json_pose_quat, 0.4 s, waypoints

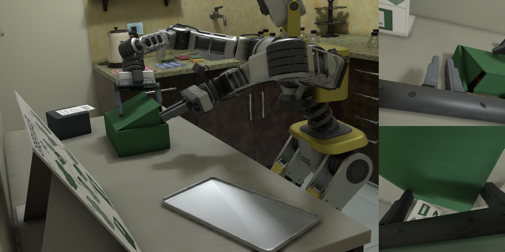R 533 -13 102, 4 58 -82, -100 -4 -7, 110. L 491 138 118, 94 1 -34, 2 -100 1, 12. Base. Camera 732 1276 447, -25 -92 -30, -96 28 -7
{"right": {"position": [0.533, -0.013, 0.102], "rotation": [0.235, -0.694, 0.654, 0.192], "gripper": 0.110}, "left": {"position": [0.491, 0.138, 0.118], "rotation": [0.000, 0.818, 0.010, 0.575], "gripper": 0.012}, "base": [0.000, 0.000, 0.000]}

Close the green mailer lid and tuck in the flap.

{"right": {"position": [0.529, -0.014, 0.082], "rotation": [0.223, -0.693, 0.656, 0.197]}, "left": {"position": [0.491, 0.139, 0.118], "rotation": [-0.002, 0.819, 0.007, 0.574]}}
